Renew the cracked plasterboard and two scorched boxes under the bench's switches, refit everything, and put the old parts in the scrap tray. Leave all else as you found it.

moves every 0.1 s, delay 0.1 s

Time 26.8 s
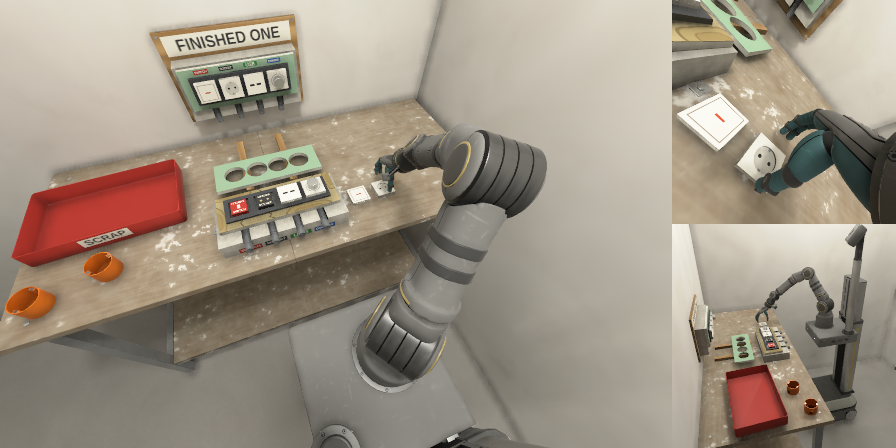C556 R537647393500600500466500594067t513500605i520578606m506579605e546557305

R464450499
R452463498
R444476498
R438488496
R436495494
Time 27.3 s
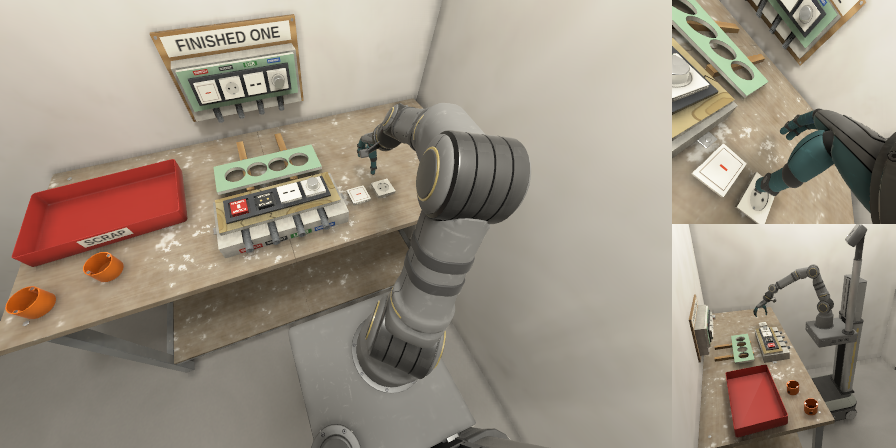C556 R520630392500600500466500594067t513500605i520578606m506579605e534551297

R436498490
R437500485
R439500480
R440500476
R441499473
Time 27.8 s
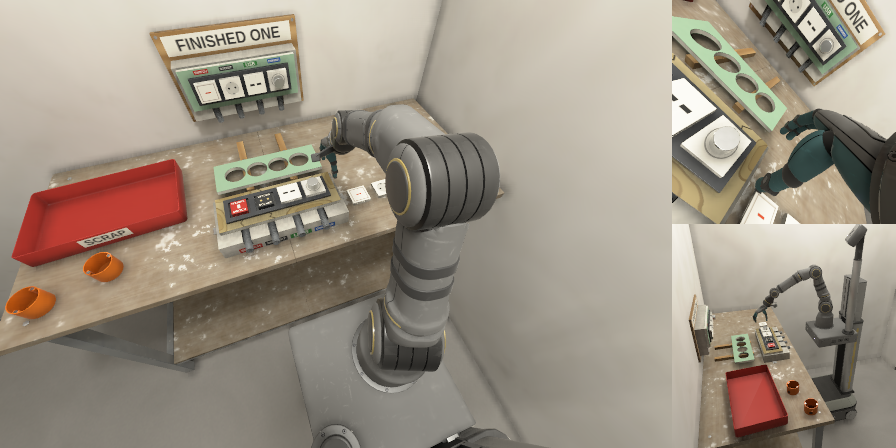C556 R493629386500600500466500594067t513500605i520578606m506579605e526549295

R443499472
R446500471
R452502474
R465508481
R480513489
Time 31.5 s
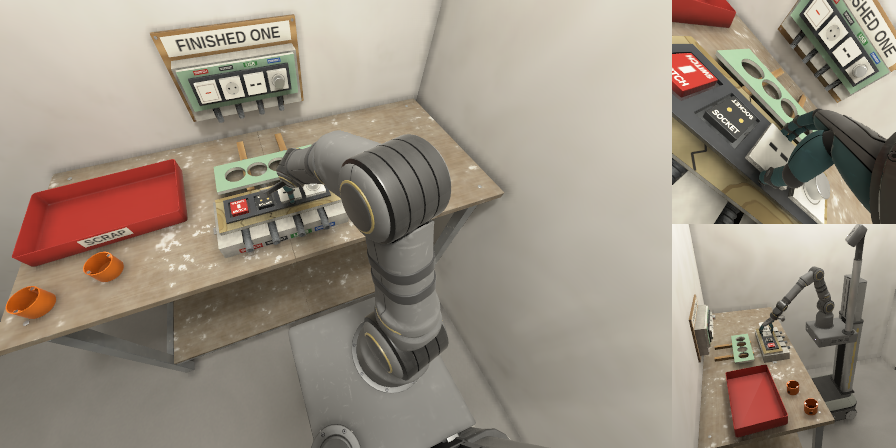C556 R467640373498600504466495594052t513508605i519572605m506573605e514550293

R501500500503500501500
hold
hold
hold
R501498502499500499500t504544485i499477496m499477494
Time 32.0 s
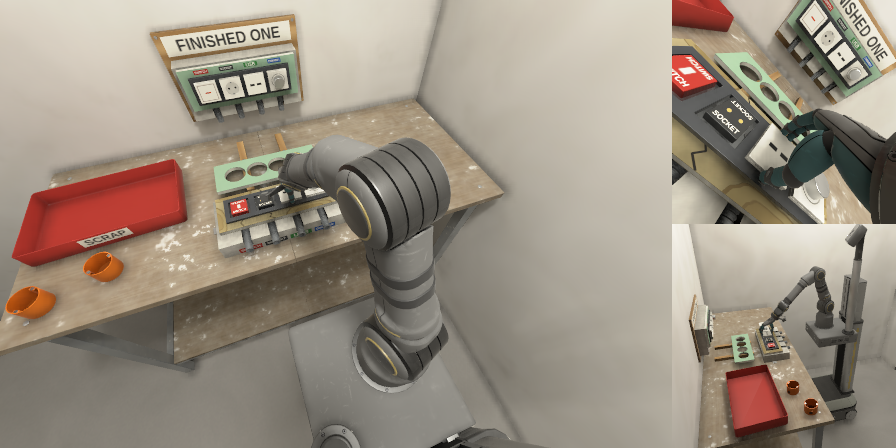C556 R467640372497600508466492594052t513508605i519572605m506573605e513550291

R500494502498500499500t503537490i499481498m499481496
R501489503496500498500t502532492i500483498m499484497
R501483503495500498500t502529494i499485499m499486498
R508477507t501527495i499487499m499487498
R516473512t501525496i499488499m499488498
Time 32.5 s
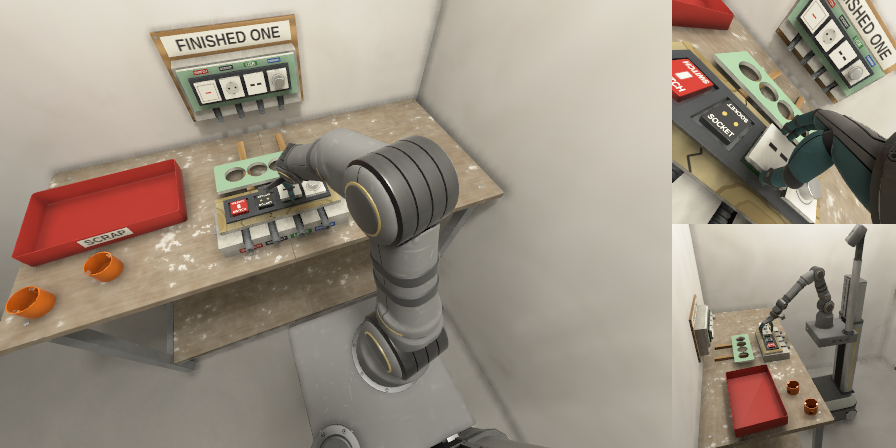C556 R467636373499600503466497594053t513507605i520573605m506573605e515549292

R532476521499500500500t501523496
R544485529t501522497i499489499m500489498
R554493534
R558498534t501521498
R561500529i500490500m500490499
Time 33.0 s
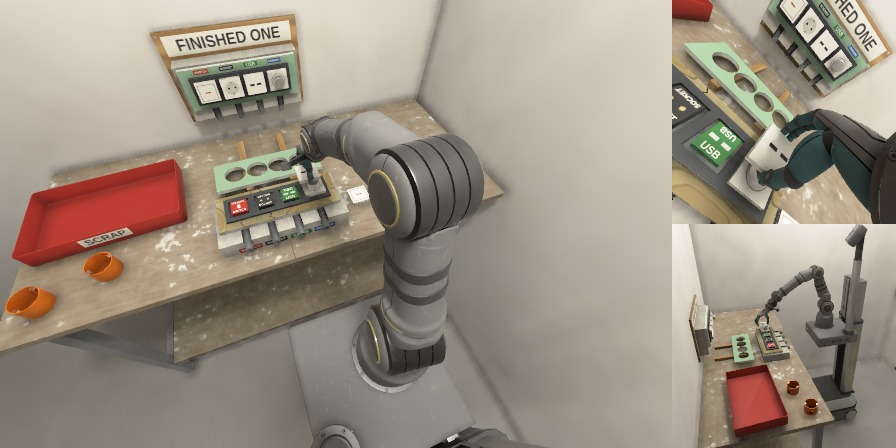C556 R483629383499600501467499594054t513506604i520573605m505573605e521549292

R562500524t501521498e524503512
R564500518e525503508
R566500513
R567500510499500500500
R567500508
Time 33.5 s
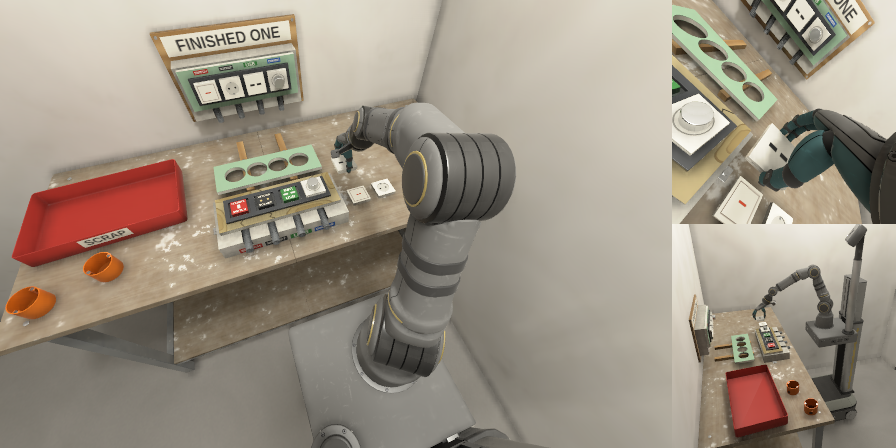C556 R509629392499600501466498594054t513506605i520573605m506573605e530550297

R566501509
R566500511
R565502512
R565505513500500499500
R561515512
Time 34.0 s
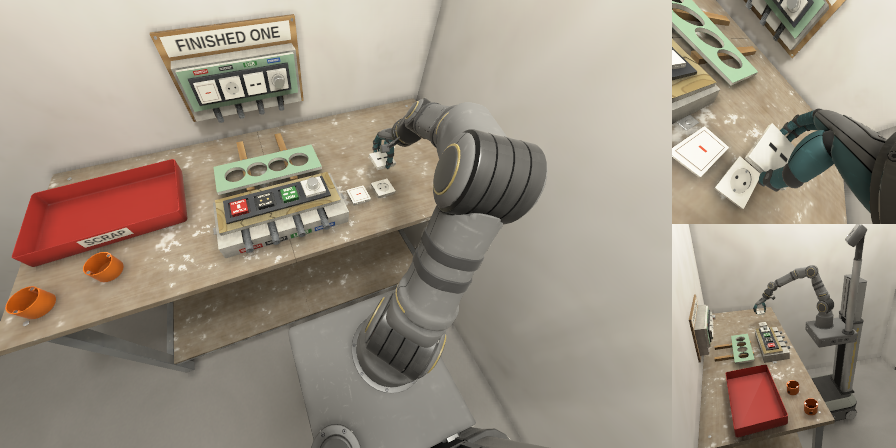C556 R536629396499600500466499594054t513506605i520573605m506573605e540553299

R556527512
R544541509
R532550507
R518551504
R509546502
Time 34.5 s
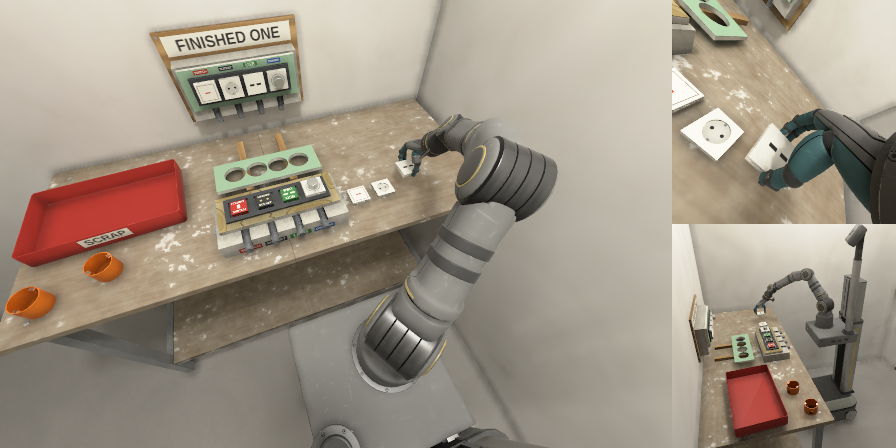C556 R556644400500600500466500594054t513506605i520573605m506573605e552561307

R503538501
R500529500
R500518500
hold
hold
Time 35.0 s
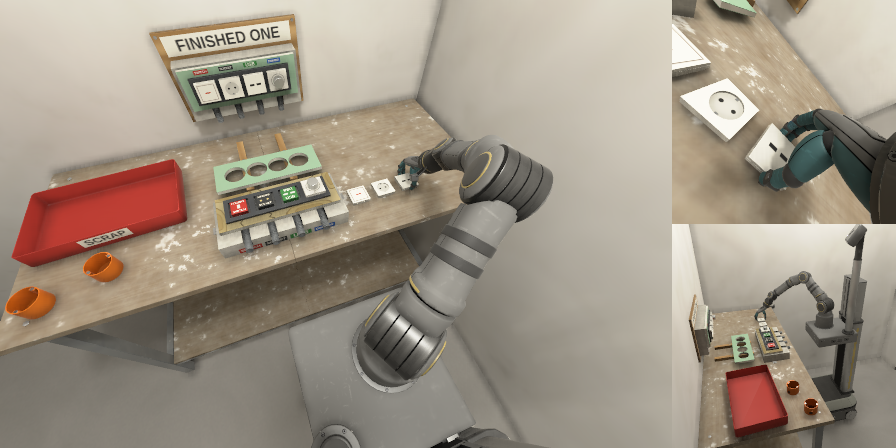C556 R558657400500600500466500594054t513506605i520573605m506573605e557568311

hold
Rt501510500i499495500m500495500
Rt500499500i500499500m500499500
Ri500501500m500501500
Rt500499500i500502500m500502500
Rt500499500i500503500m500503500
Rt500498500i500503500m500503500
Rt500496500i500504500m500504500
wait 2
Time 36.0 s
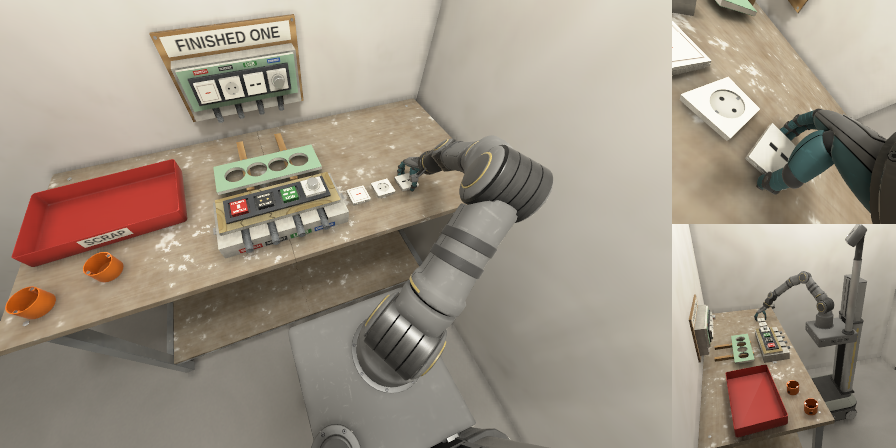C556 R558658400500600500466500594063t512502605i520577605m506577605e558568311

Rm499500500
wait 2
R499491500
R499476500
R495458500
R489445499
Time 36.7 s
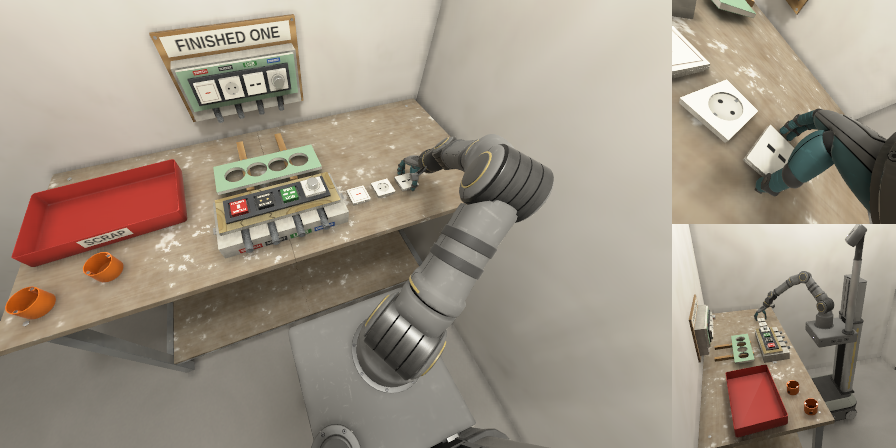C556 R558655400500600500466500594066t512500605i520579605m505579605e557567311

R478443497
R464448494
R452459492
R442472490
R437483489
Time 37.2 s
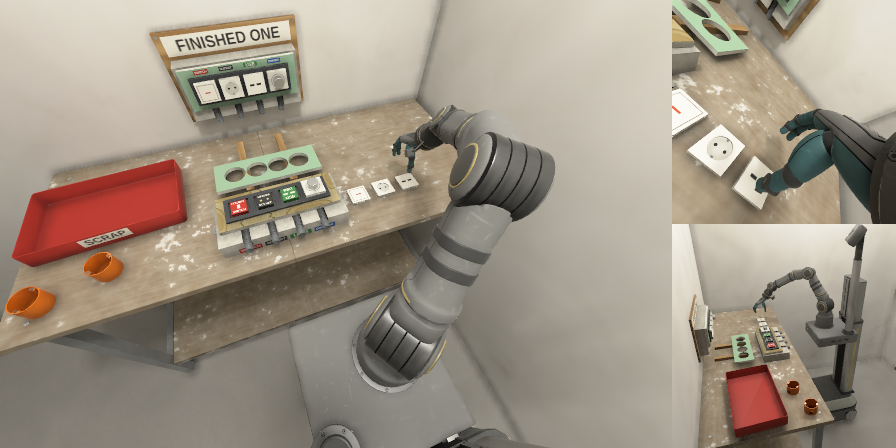C556 R548634398500600501466499594066t512500605i520579605m505579605e546557303

R434492488
R434497486
R434500485
R434500482
R435500480
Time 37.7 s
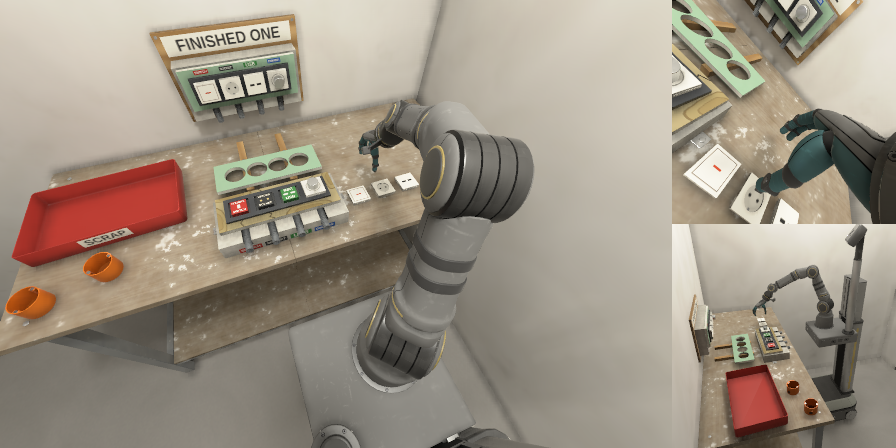C556 R521629393500600500467500594066t512500605i520579605m505579605e535551297

R436500477
R437500476
R439500475
R442500475
R452503479
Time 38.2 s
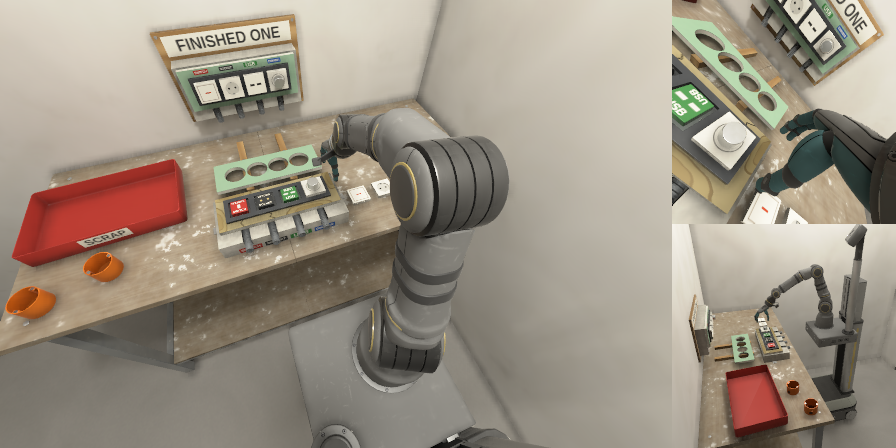C556 R494629384500600500466500594066t512500605i520579605m505579605e526548292

R466508485
R481511492499500501500
hold
hold
hold
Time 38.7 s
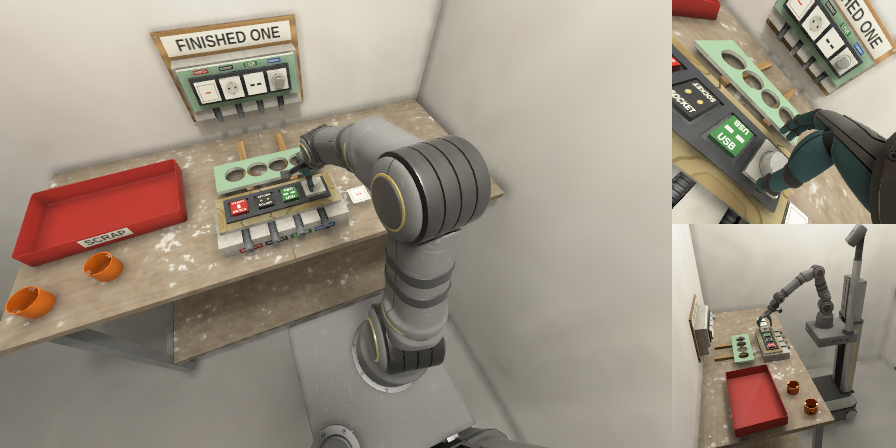C556 R480632377500600500466500594066t512500605i520579605m505579605e522548291

hold
hold
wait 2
R500509501
R500519501
R500524500
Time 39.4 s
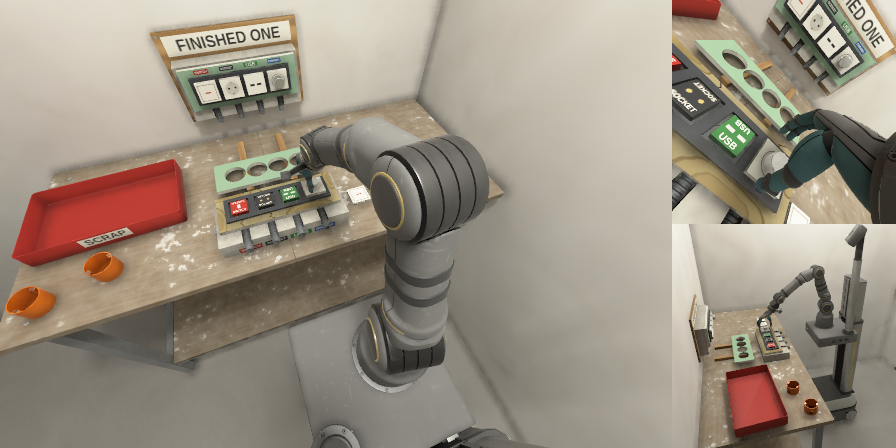C556 R480633377499600500466500594066t512500605i520579605m505579605e522549292

R500522500
hold
R501507500
hold
hold
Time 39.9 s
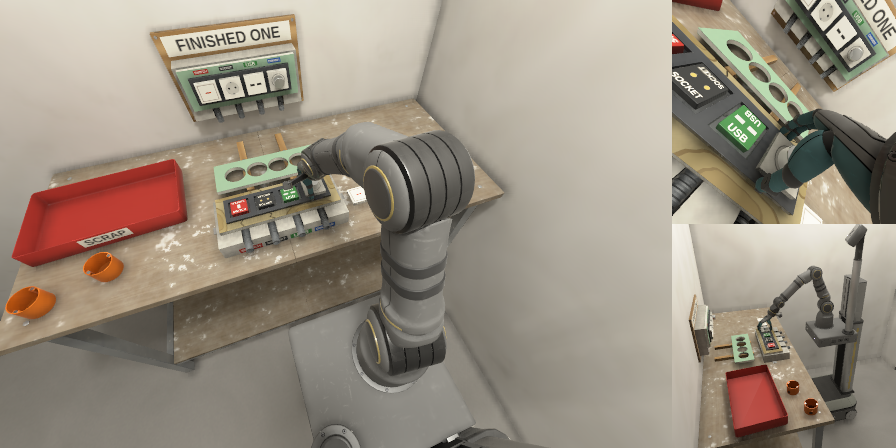C556 R480640377499600500466500594066t512500605i520579605m505579605e520550295

hold
Rt500502500i500497500m500497500
Rt500505500i500495500m500495500
Rm500495500
Rt500505500i500495500m500495500
Rt500504500i499500500m500495500
Rt500504500m500495500
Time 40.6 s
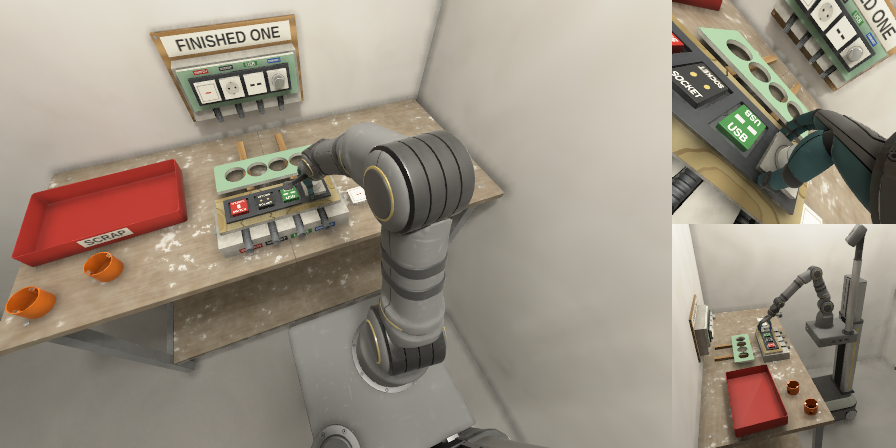C556 R480640377499600500466500594057t513505605i520575605m505574605e520550295

R500500500t500507500i500496500m500497500
Rt501522498i499488500m500490499
Rt503536492i499481498m500482496
Rt503539490i499480498m500480496
Rt504540489i499478497m500479495
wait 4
R501499499
R501498497
R502496496
R502495496
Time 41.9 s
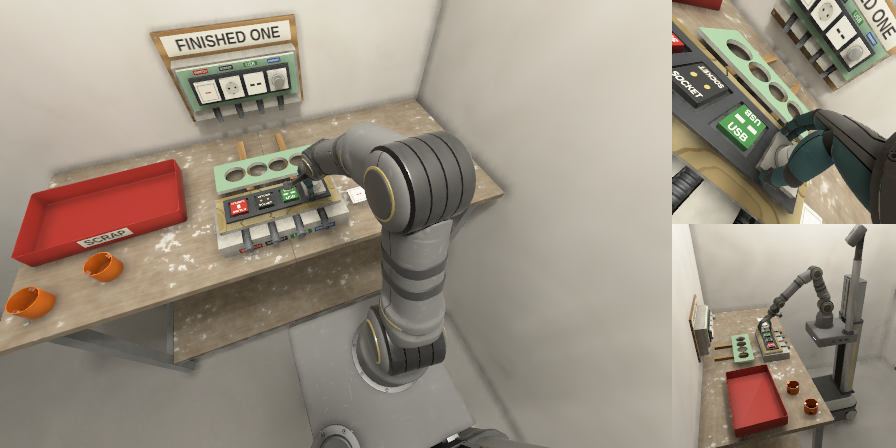C556 R480640377499600500466500594053t513508605i521573605m506573605e520550294

R502494496
R501494497
R501495497
R501495497
hold
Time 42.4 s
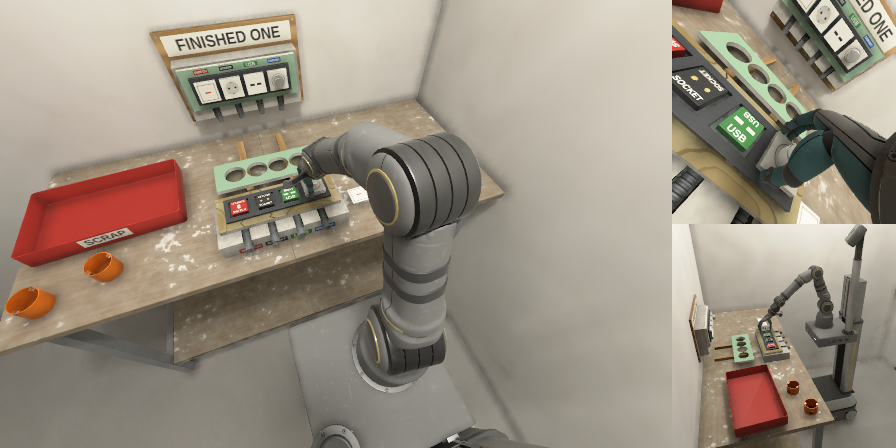C556 R480638376499600500466500594053t513509605i521574605m506574605e521549293

hold
hold
R501496500t504536490
R500494502t503534491i498478498m498479496
R500492502t503533492i498479498m498480496
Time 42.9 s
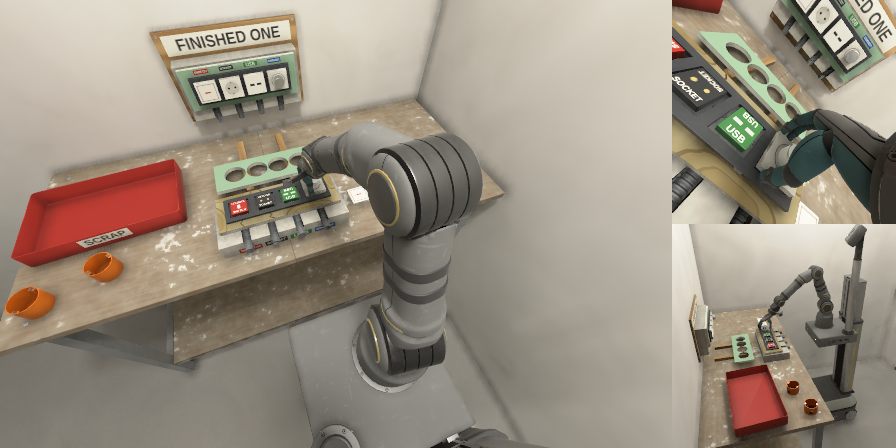C556 R480638376499600500466500594053t513509605i521574605m506574605e521549293

R499489502t503532492i498480498m499481496
R500486501i498481498m500482496
R502483502t502532493i498482498m500483497
R511481507
R523480514i499482498
